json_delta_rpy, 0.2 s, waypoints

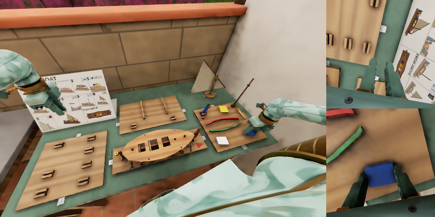R 213 -610 17, 1 0 -100, -33 -94 0, 45. L 601 253 200, 0 0 -100, 99 -16 0, 16. Base. Head -24 49. Camera 134 -32 568, 60 -27 -75, -41 -91 0

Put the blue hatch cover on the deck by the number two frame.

{"right": {"position": {"x": 0.5, "y": 2.0, "z": 17.0}, "rotation": {"roll": 0.0, "pitch": 0.0, "yaw": -1.5}, "grip": 0.32}, "left": {"position": {"x": 0.0, "y": 0.2, "z": -0.3}}, "base": {"forward": 0.0, "left": 0.1, "turn_left": 0.0}}
